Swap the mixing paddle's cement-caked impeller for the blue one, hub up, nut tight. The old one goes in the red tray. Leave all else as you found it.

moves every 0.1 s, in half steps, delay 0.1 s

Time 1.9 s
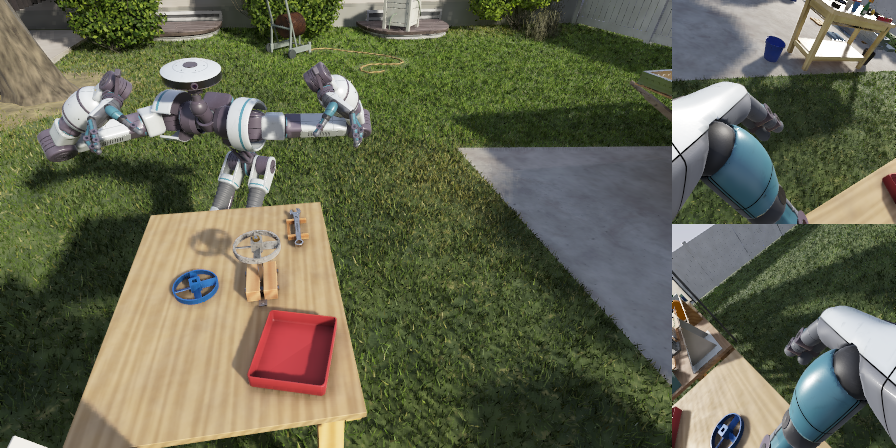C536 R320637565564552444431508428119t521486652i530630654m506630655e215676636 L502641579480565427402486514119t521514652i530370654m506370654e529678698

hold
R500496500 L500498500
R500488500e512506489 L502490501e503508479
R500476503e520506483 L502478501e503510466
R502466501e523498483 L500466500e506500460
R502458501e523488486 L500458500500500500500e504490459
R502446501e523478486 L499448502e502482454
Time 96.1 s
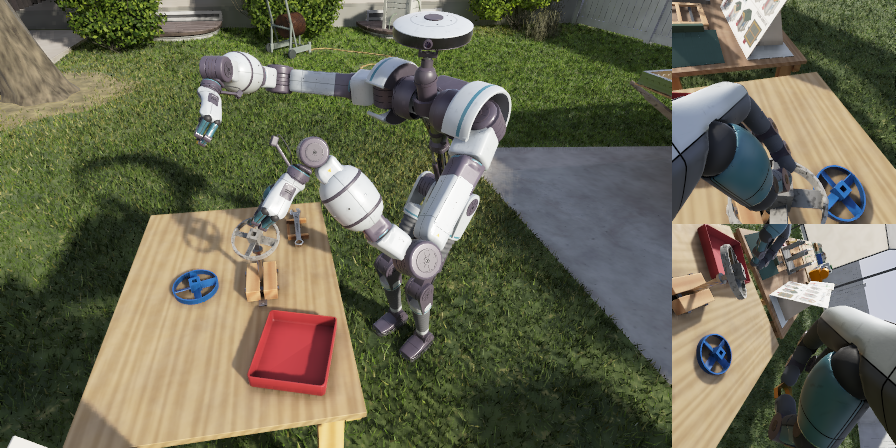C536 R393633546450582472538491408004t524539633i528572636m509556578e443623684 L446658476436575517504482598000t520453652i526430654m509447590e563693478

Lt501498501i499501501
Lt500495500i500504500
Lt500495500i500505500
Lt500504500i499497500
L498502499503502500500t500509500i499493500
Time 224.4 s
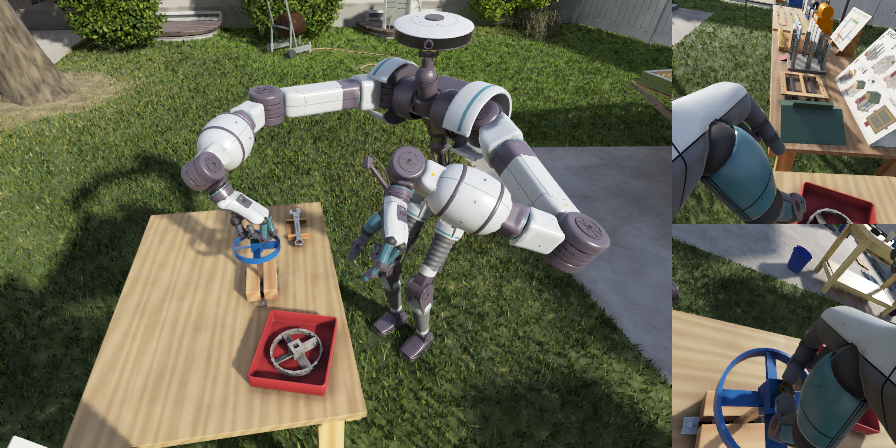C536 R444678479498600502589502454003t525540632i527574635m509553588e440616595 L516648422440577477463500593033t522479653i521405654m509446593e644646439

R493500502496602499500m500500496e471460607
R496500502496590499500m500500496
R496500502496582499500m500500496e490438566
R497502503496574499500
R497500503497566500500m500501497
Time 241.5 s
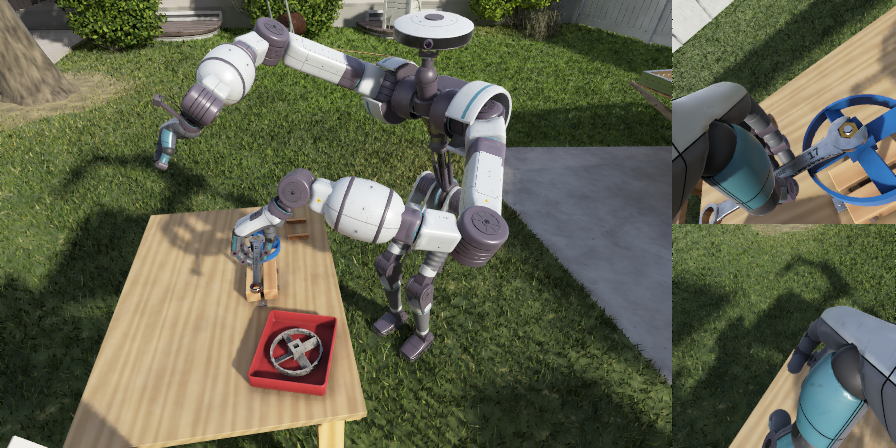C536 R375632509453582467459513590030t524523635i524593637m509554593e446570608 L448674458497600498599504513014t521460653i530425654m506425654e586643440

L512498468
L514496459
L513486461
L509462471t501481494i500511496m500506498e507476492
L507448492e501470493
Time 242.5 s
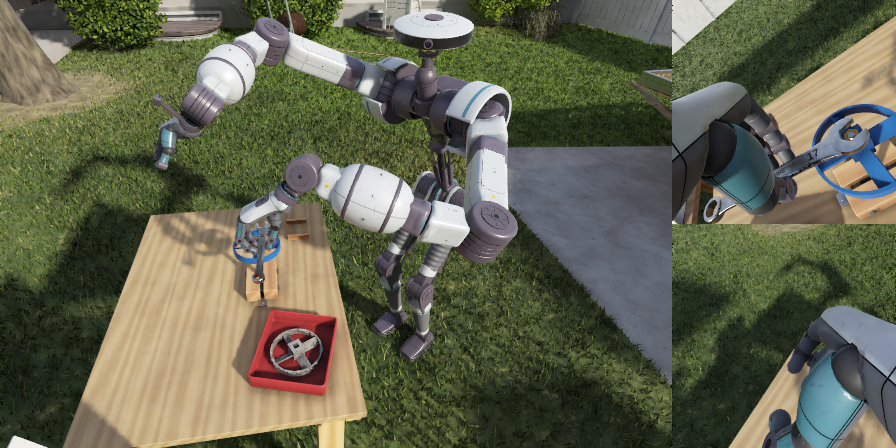C536 R375632509453582467459513590030t524523635i524593637m509554593e446571608 L453664466496600498599504513014t519459652i530426654m506424654e588639439

L516498619e478500507
L516498622501502498500e474500509
L516498622t503481494i499510496m500508497e467500511
L516500622501502498500e460506513
L516500622e454506516
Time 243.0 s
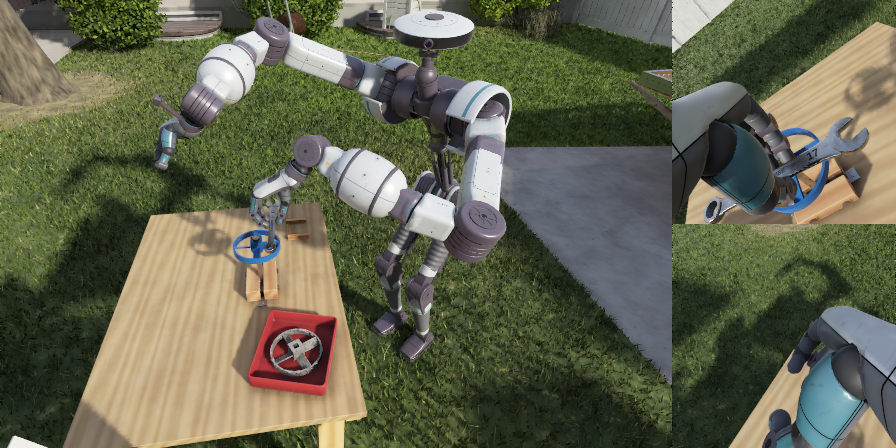C536 R375632509453582467459513590030t524523635i524593637m509554593e446571608 L457664494497600498599503512014t520459652i529425654m505424654e581640441

L516500619500502500500e449504519
L514500621500504500500e445504524
L516500622e440504527
L516500622501502498500e433504532
L517506621501502498500e432508536
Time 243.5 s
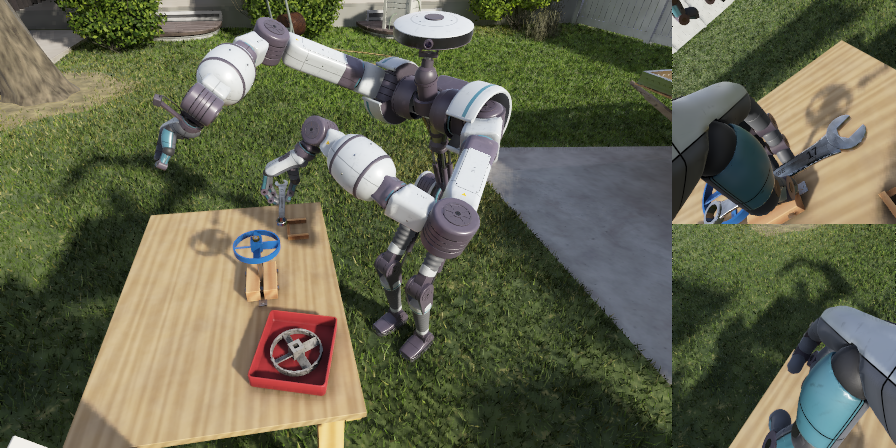C536 R375632509453582467459513590030t524523635i524593637m509554593e446570608 L461664524496600498599504510014t520459652i529425654m505425654e567641447

L515520617e433516540
L513536610500502500500e438524541
L514564594501504498500e452540540
L512586574e471554533
L508602552e492560527
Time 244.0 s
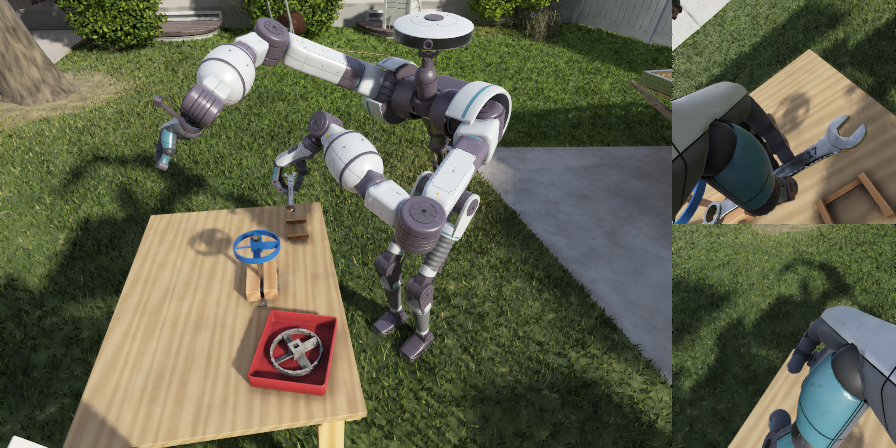C536 R375632509453582467459513590030t524523635i524593637m509554593e446571608 L464676549497600499600503508014t520459652i529425654m505425654e553649457

L508616536500502500500e506568521
L504618522e515568516
L504616517e521566513
L502596510502502501500e522552511
L502572504e520538507
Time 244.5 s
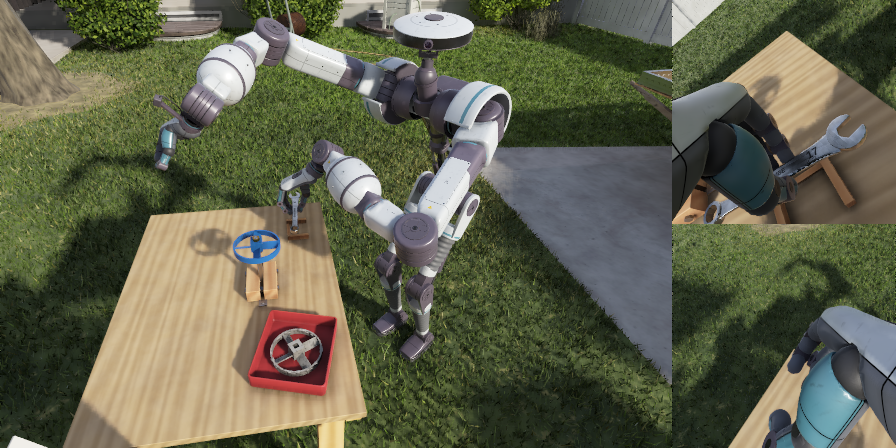C536 R375632509453582467459513590030t524523635i524593637m509554593e446570608 L465704555497600499600503507014t520459652i529425654m505425654e556664461

L500542500e514522502
L501520498
hold
hold
hold
L502504501497496500500
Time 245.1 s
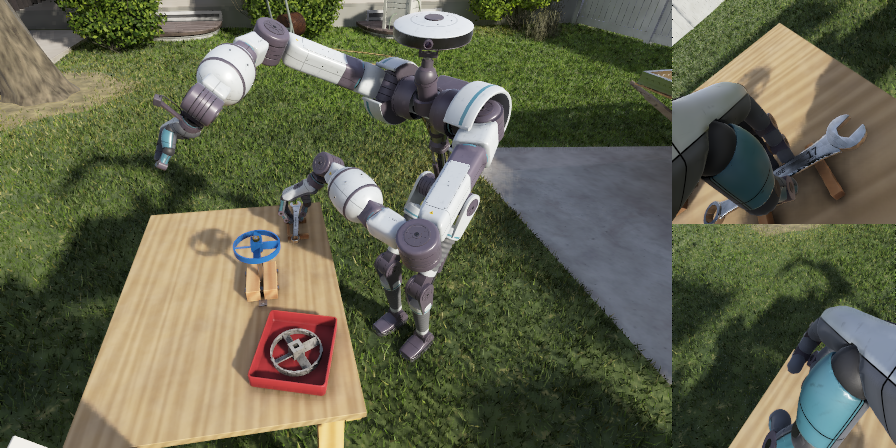C536 R375632509453582467459513590030t524523635i524593637m509554593e446571608 L465710555497600500600503506014t520459652i529425654m505425654e558668462

L503510503493492499500t503481494
L503520505490490499500
L503526505490490499500
L502528504493492499500
L502522501
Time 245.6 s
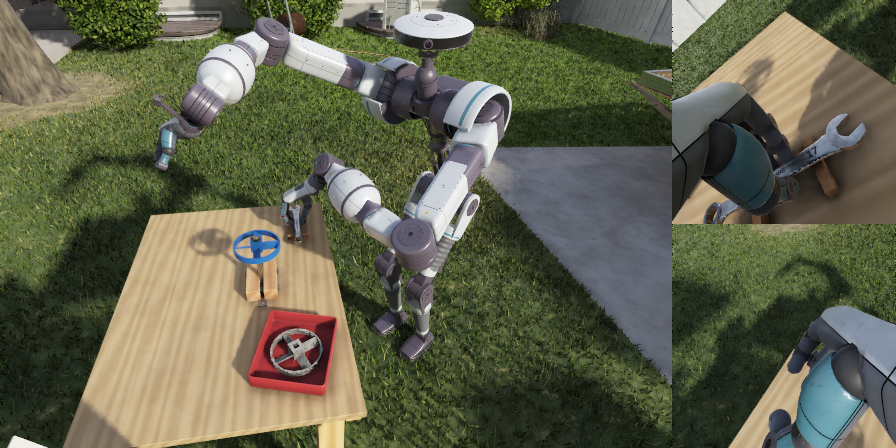C536 R375632509453582467459513590030t524523635i524593637m509554593e446571608 L466715556497600493599503514014t521459652i529425654m505425654e555671465

L500512500
hold
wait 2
L500500500t502486496i500508498m501505498
Lt501495499i500503499m500502499
Lt500501500i500499500m500499500
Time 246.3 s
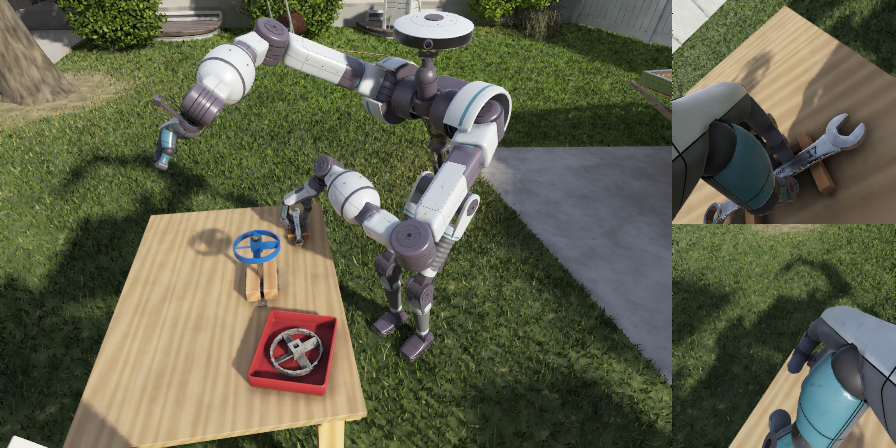C536 R375632509453582467459513590030t524523635i524593637m509554593e446571608 L466717556498600493599503514014t521460653i529425654m506425654e555671466

hold
Li500499500m500499500
L500496500t500500499m500499500
L500484500t500502500i500497500m500497500
L500466500t500507500i500492500m500492500e491480495
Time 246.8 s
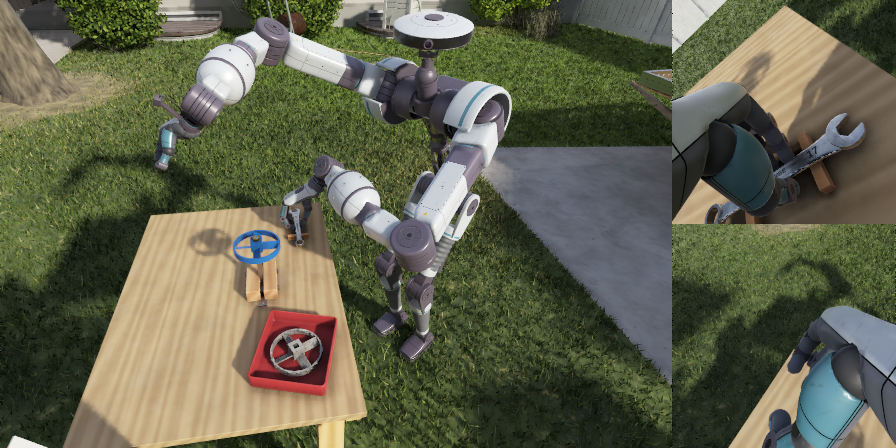C536 R375632509453582467459513590030t524523635i524593637m509554593e446571608 L466716556498600493599503514019t521462652i529422654m505422654e555671466

L503440497502500501500t500511500i500489500m500489500e491468489
L508418494503500505500t500512500i500488500m500488500e497462482
L516406485504500514500t500512500i500488500m500489500e516466469
L524404476506500521500t500512501i500488501m500489500e538470459
L528408468507500525500e553476454
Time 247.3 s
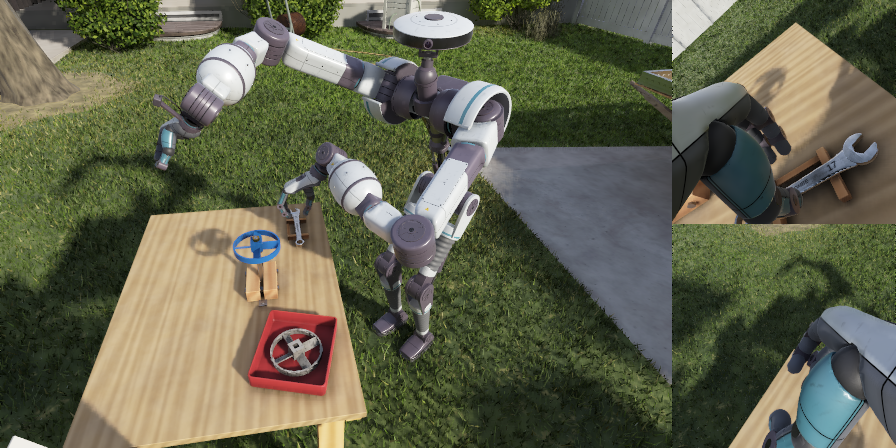C536 R374632509453582467459513590030t524523635i524593637m509554593e446571608 L468699554491599495599510514049t521476653i529406654m505407654e557663460

L528416468507502525500i500496500e556480456
L522438474507502519500t501502500e547488467
L513458482505500512500e532492478
L505480491
L501494498500500503500
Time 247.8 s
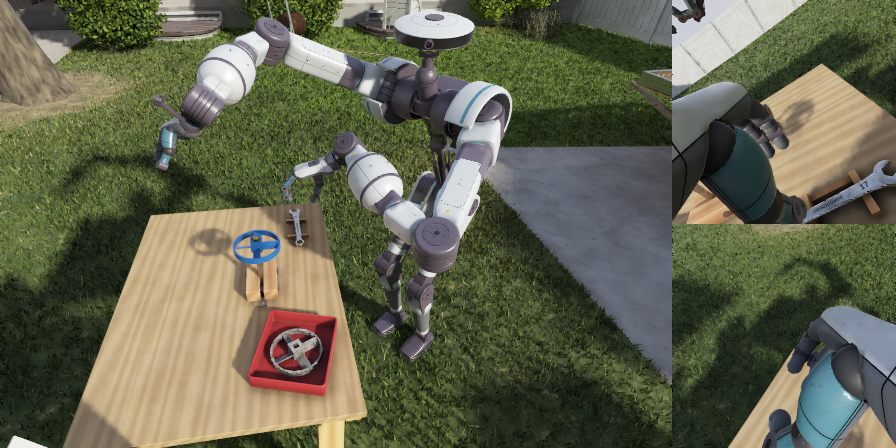C536 R375632509453582467459513590030t524523635i524593637m509554593e446570608 L473682548475597500596525514062t521483653i529401654m505401655e567660453

hold
hold
hold
hold
hold
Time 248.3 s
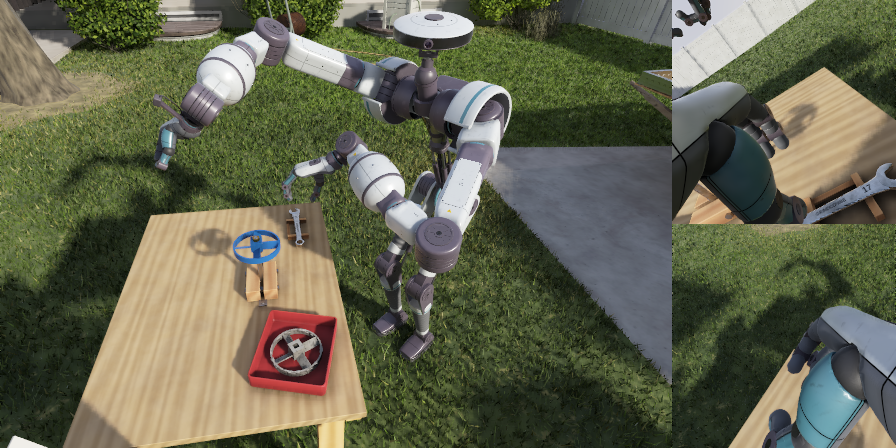C536 R375632509453582467459513590030t524523635i524593637m509554593e446570608 L473682548474597500596526514062t521483653i529401654m505401655e568660453

hold
hold
hold
hold
hold
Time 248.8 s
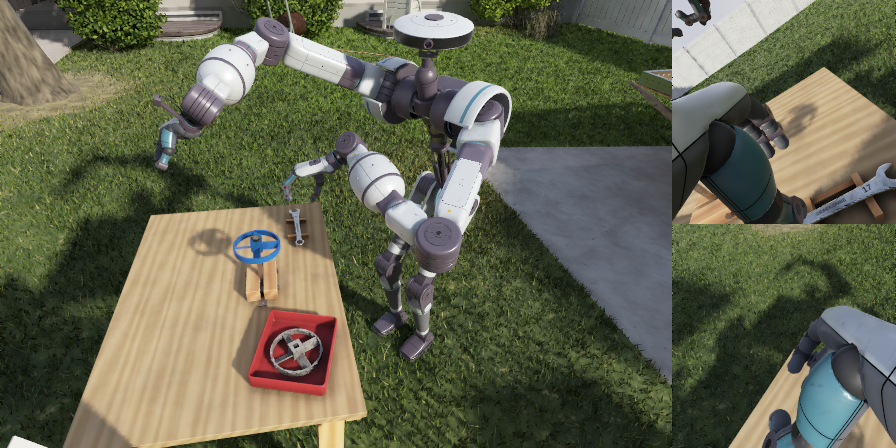C536 R375632509453582467459513590030t524523635i524593637m509554593e446570608 L473682548474597500596526514062t521483653i529401654m505401655e567660453

done
